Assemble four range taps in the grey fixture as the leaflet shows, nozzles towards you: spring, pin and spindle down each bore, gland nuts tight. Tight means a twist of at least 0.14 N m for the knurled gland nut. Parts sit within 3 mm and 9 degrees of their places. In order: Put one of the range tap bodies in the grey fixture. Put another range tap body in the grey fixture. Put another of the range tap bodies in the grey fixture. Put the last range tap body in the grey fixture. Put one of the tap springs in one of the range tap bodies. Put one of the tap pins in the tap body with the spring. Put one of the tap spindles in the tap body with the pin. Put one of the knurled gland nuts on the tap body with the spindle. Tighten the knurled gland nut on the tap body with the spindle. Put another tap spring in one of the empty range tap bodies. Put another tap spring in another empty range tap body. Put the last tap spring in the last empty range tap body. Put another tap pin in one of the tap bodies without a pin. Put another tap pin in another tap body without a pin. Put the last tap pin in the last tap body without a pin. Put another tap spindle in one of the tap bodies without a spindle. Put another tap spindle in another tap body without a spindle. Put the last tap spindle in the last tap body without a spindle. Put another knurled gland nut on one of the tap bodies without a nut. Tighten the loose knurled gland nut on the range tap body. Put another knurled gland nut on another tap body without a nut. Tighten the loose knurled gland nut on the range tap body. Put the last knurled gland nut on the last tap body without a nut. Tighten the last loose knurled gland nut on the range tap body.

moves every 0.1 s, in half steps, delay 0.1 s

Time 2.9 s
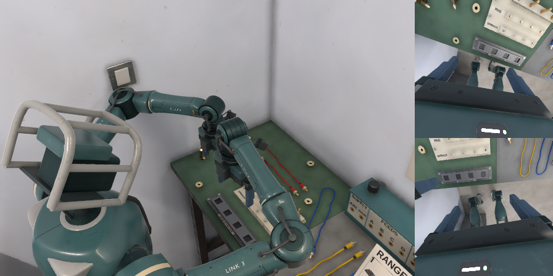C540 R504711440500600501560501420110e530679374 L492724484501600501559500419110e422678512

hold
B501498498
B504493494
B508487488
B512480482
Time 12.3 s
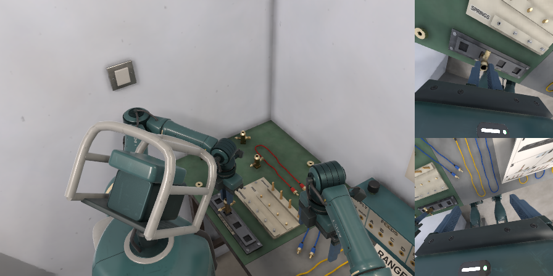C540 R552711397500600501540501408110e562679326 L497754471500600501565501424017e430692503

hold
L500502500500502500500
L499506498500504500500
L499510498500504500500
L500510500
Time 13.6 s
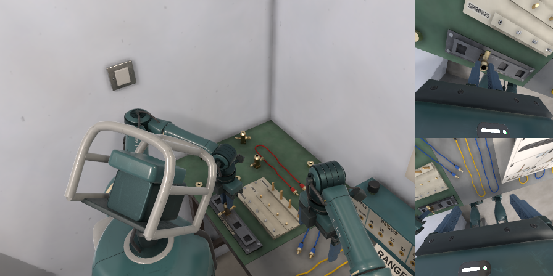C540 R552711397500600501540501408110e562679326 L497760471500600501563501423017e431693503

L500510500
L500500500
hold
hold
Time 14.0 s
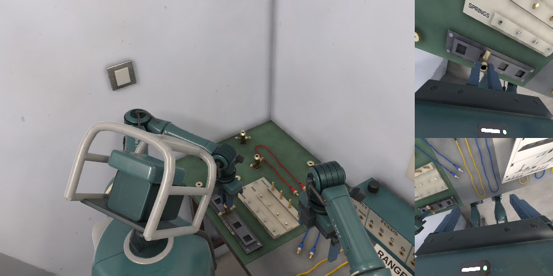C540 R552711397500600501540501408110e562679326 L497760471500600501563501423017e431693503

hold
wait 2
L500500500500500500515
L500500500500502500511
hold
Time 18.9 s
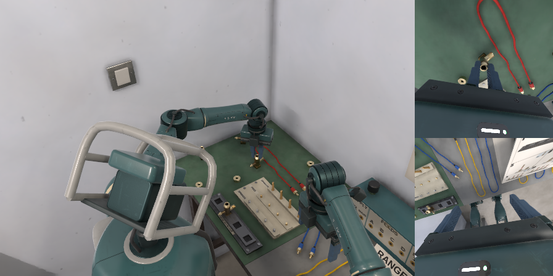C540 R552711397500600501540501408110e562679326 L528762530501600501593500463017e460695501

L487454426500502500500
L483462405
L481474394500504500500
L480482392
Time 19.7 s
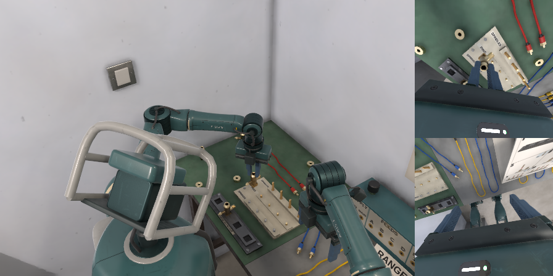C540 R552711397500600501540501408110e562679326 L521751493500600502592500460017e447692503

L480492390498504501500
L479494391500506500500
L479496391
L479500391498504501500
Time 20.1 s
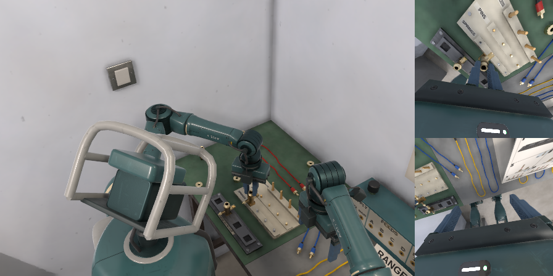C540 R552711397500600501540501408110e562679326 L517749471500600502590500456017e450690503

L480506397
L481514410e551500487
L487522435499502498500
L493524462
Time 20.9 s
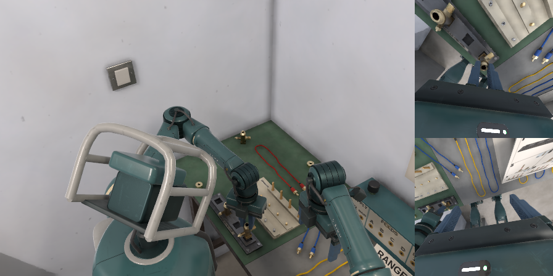C540 R552711397500600501540501408110e562680327 L512754444501600501589500454017e463692501

L500500500
L500504500
L500510500
L500510500
L502510499
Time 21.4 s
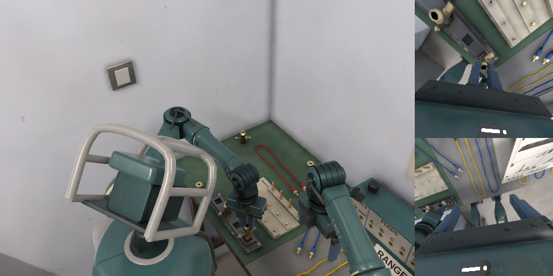C540 R552711397500600501540501408110e562680327 L512755444501600501589500454017e463693501

L502508499
L500510500
L500510500
L500510500
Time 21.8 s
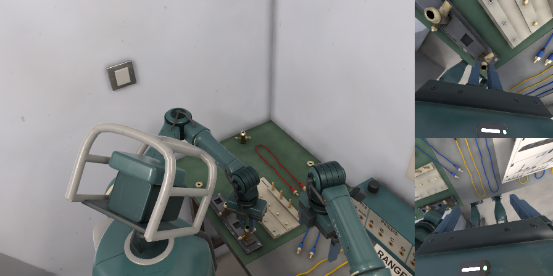C540 R552711397500600501540501408110e562680327 L512758444501600501589500454017e463694500

L500508500
L500510500
L500510500
L500498500
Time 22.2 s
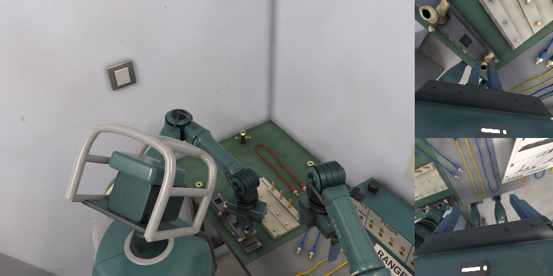C540 R552711397500600501540501408110e562680327 L512760444501600501589500454017e463695500

hold
hold
hold
hold
hold
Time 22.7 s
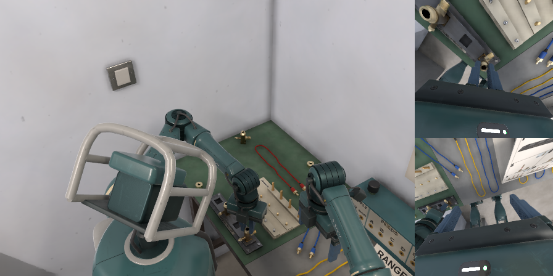C540 R552711397500600501540501408110e562680327 L512760444501600501589500454017e463695500

L500500500500500500515
L500500500500500500511
hold
hold
hold
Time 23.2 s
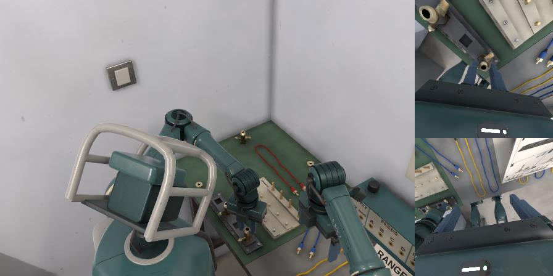C540 R552711397500600501540501408110e562680327 L512760444501600501589500454028e463695500

hold
L500498500500500500508
L497480507
L493458516500498500500
L484452546502492499500
L473462578504484500500
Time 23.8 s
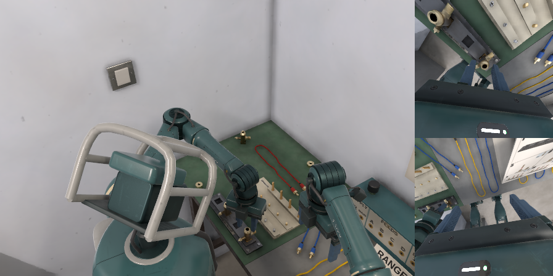C540 R552711397500600501540501408110e562680327 L511755446501600501589500455036e461693501

L466476599504478500500
L464482605504474500500
L464488605504470500500
L466494604506468499500
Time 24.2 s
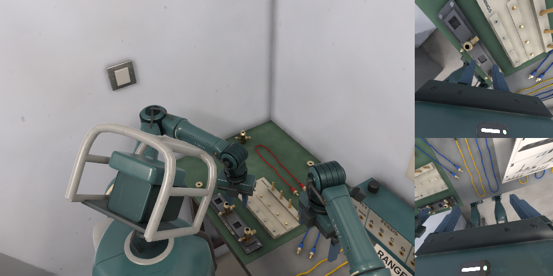C540 R552711397500600501540501408110e562680327 L505749464501600504595500468036e442692504

L467498606506466499500
L465498607507466500500
L464498605507464500500
L464500605507464500500
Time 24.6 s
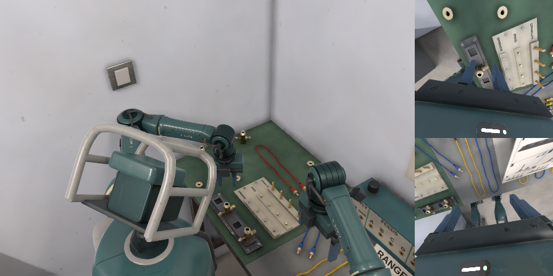C540 R552711397500600501540501408110e562680327 L497748487500600508600500492036e425693502

L465502607507464500500
L464502608507464500500
L463504606507464500500
L462506604507466503500
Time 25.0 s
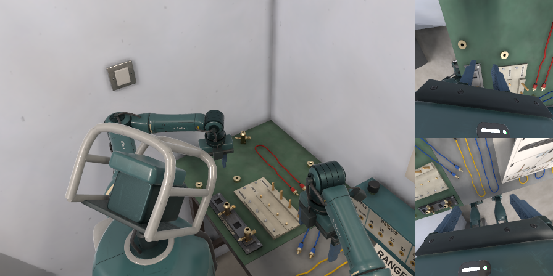C540 R552711397500600501540501408110e562680327 L490748509498599512598500518036e416693500

L462510604507468503500
L462514602506472501500
L464518598506476501500
L468524588504480502500
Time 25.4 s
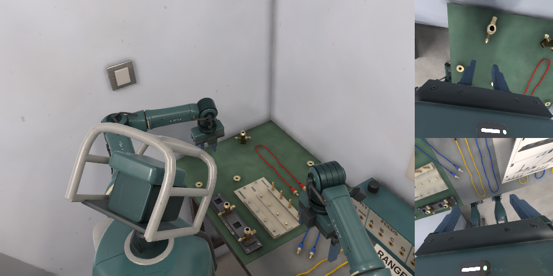C540 R552711397500600501540501408110e562680327 L481750531493599515591500541036e414693499

L476528567503488501500
L484528543503494501500
L494518520
L500508507
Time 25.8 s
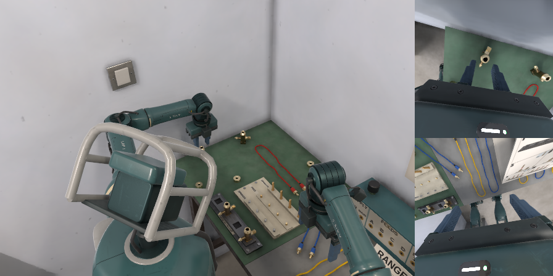C540 R552711397500600501540501408110e562680327 L476756545491598515587500550036e416694500

hold
hold
L498508504
L495516508
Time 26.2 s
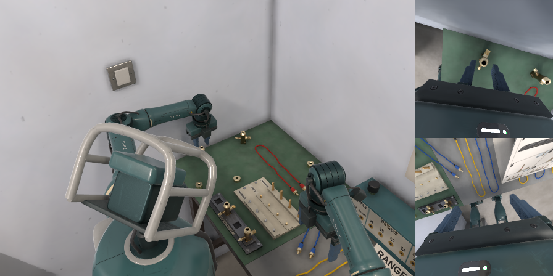C540 R552711397500600501540501408110e562680327 L476757546491598516587500550036e416694500

L495520508
L499518506
L499514503
L500508500
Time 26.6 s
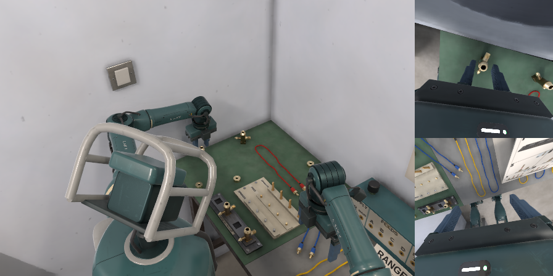C540 R552711397500600501540501408110e562680327 L475761548490598516587500550036e417694500

L500504500
hold
hold
L500500500500500500473
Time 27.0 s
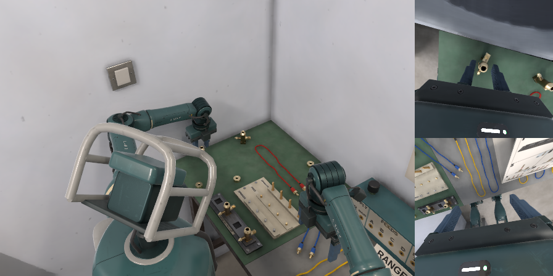C540 R552711397500600501540501408110e562680327 L475762548490598516587500550036e417694500

hold
hold
hold
hold
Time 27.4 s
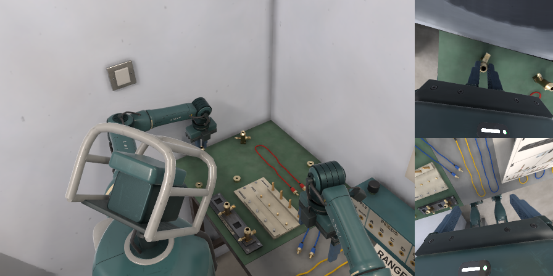C540 R552711397500600501540501408110e562680327 L475762548490598516587500550016e417694500

hold
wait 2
L505478478500508500500
L511460450500520500500
L519456422500538500500
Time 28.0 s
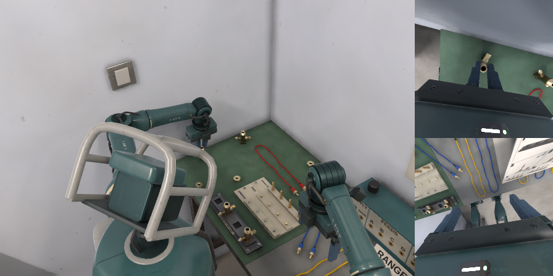C540 R552711397500600501540501408110e562680327 L476759545491598516589500546016e416694500

L522468404498554501500
L525478397498564501500
L525484397498570501500
L526486399497572499500
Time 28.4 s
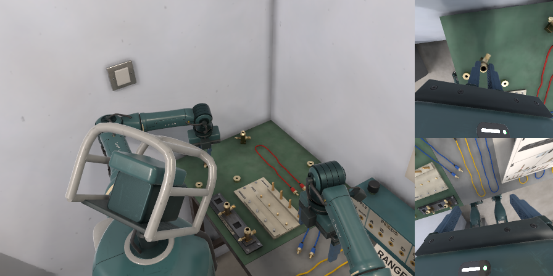C540 R552711397500600501540501408110e562680327 L480753525498598519600500508016e410693497

L524488400497572499500
L523492398498572501500
L523496394500570500500
L524500395500562500500
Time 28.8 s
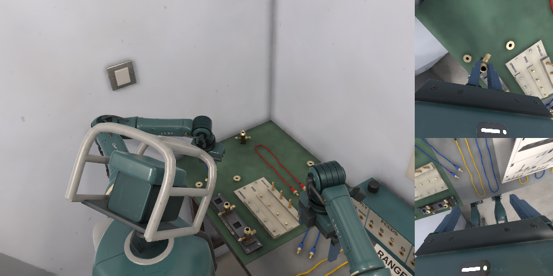C540 R552711397500600501540501408110e562680327 L485751504507598517590501457016e407692496

L522506404498550501500
L516518428498532501500
L509524459497516499500
L503516482
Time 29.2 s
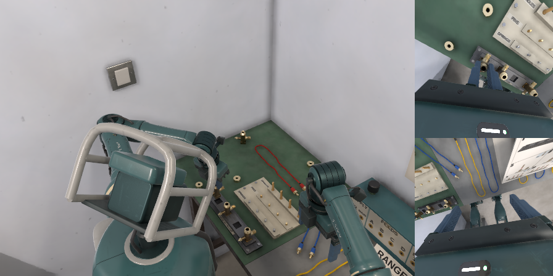C540 R552711397500600501540501408110e562680327 L490753487512598514573501431016e411693498

L501506494500500500500
hold
hold
hold
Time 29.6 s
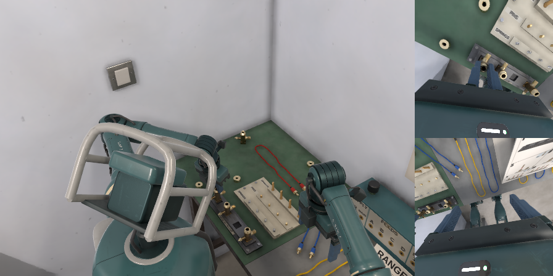C540 R552711397500600501540501408110e562680327 L490755485512598513572500431016e412693498

L501502502
L501506502502500499500
L501510502
L500508500
L500508500
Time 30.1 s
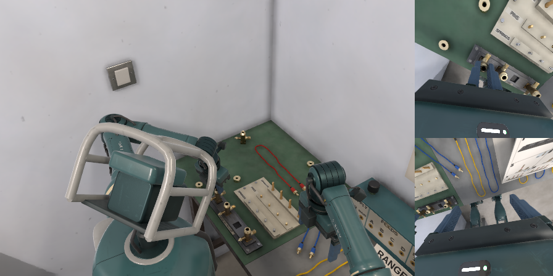C540 R552711397500600501540501408110e562680327 L490756486512598514572501431016e412693498

L500510500
L500510500
L499508498
L499508498
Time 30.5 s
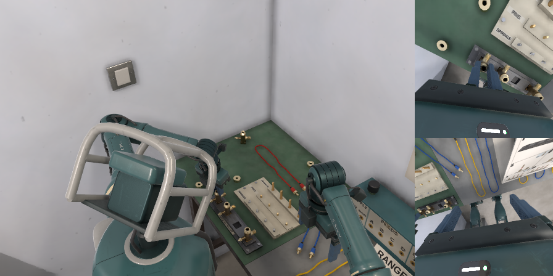C540 R552711397500600501540501408110e562680327 L490759486512598514572501431016e412694498

L499508498
L500510500
L500510500
L500498500
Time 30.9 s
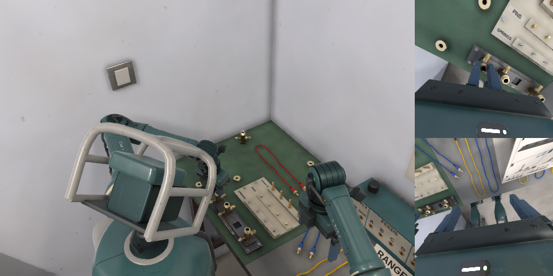C540 R552711397500600501540501408110e562680327 L490760486513598514572501431016e413694499

hold
hold
hold
hold
hold
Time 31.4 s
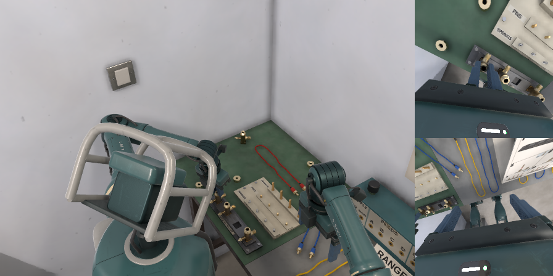C540 R552711397500600501540501408110e562680327 L490760486512598514572501431016e413694499

L499500498500500500515
L499500498500500500512
hold
hold
hold
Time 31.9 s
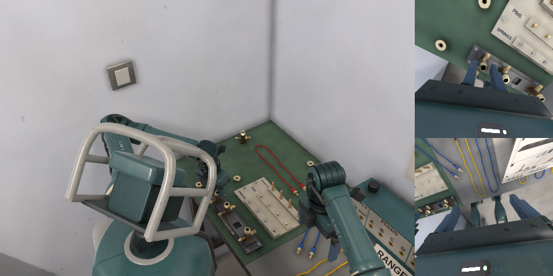C540 R552711397500600501540501408110e562680327 L490760485512598514572501431028e413694499

hold
L501496502500500500508
L503474508
L506450517502498499500
L517448546502490496500
L530460578504482495500
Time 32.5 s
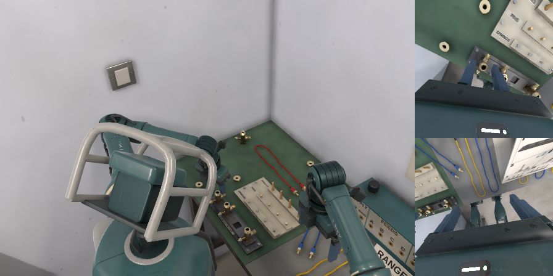C540 R552711397500600501540501408110e562680327 L491754487513598514573501431036e412693498

L538476599507474496500
L540486605507470496500
L538494606508468495500
L538500606510466494500
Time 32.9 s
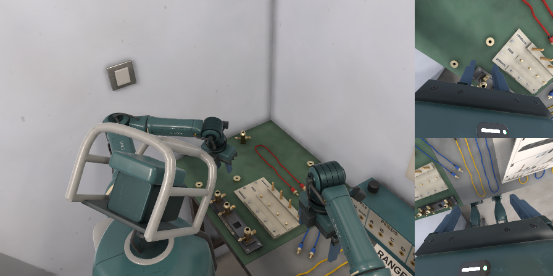C540 R552711397500600501540501408110e562680327 L498748506513597520583500445036e416694500

L540502605513464494500
L537504604513464494500
L537506604514464496500
L535508605514464496500
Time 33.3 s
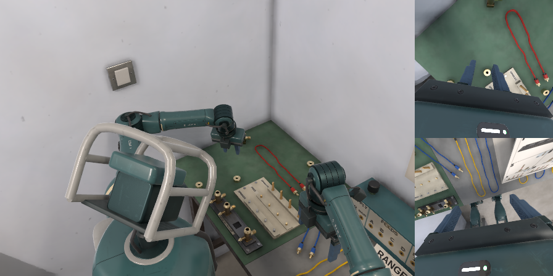C540 R552711397500600501540501408110e562680327 L505748528510595530594500467036e426695502

L535510605512466497500e570508506
L535514605511470498500e578502503
L535516601512474500500e581508497
L530520592510478501500e583512493
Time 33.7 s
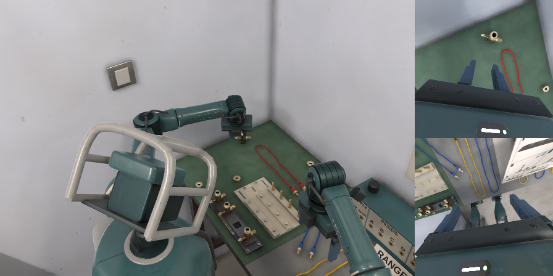C540 R552711397500600501540501408110e562680327 L513750550503592538600500491036e440697504

L521526572507486500500
L514526548
L506518525504498500500
hold
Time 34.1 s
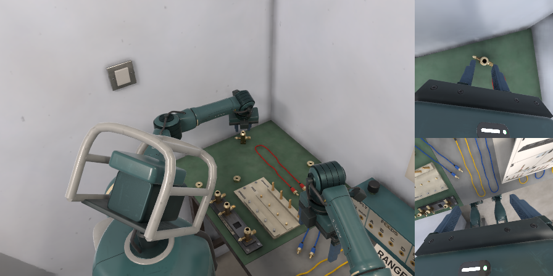C540 R552711397500600501540501408110e562680326 L517755565498591542600501502036e455700502

hold
L500500500500500500500
hold
hold
L501508502
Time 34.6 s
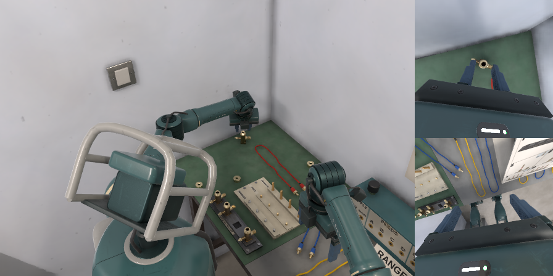C540 R552711397500600501540501408110e562680326 L517756566498590543600501503036e456700502

L503516505
L503520508
L500518507
L499512506
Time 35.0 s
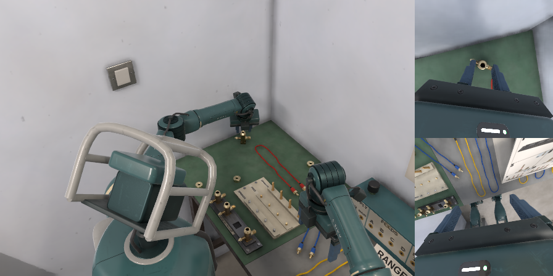C540 R552711397500600501540501408110e562680327 L518759567498590543600501503036e457701502

L500508504
hold
hold
hold
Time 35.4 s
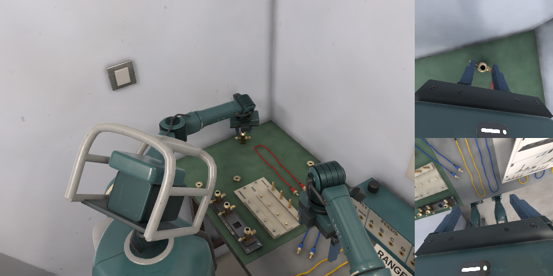C540 R552711397500600501540501408110e562680327 L518761568498590543600501503036e458702501

L498498501500500500473
hold
L500500500
hold
